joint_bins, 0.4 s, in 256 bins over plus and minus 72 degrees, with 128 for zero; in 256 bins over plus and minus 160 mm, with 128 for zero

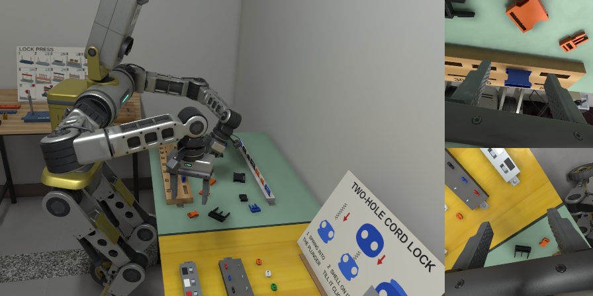R joints 139 76 -127 103 -77 99 -56, 381 -410 222, 0 -1 -100, -98 17 0, 70. L joints 80 18 -88 82 -69 91 -106, 382 12 77, -47 -17 -87, 20 -98 8, 69. Torso joints 331. Base. Camera 454 -1239 790, 0 89 -45, 100 3 7

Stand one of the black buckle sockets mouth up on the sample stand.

128 128 128 128 128 128 128 162 139 138 117 155 81 108 137 159 128 128 128 128
